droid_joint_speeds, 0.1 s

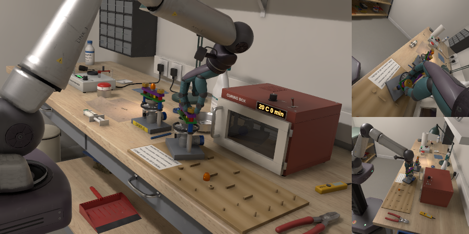R joints 0 34 -8 77 40 84 -116, 549 59 163, 0 0 -100, -15 99 0, 18, tips 15 30 124, 23 63 125, 7 63 125, -10 41 58, -22 41 53. Torso joints 666. Base. Camera -97 -702 456, 58 75 -31, 80 -59 7

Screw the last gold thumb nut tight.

[-0.12, -0.41, -0.17, 0.64, 0.33, -0.95, 0.82, 0.97, 0.000, 0.000, 0.000, 0.000, 0.000, 0.000, 0.000, 0.000, 0.000, 0.000, 0.000, 0.000, 0.000, 0.000, 0.000, 0.000, 0.000, 0.000, 0.00]
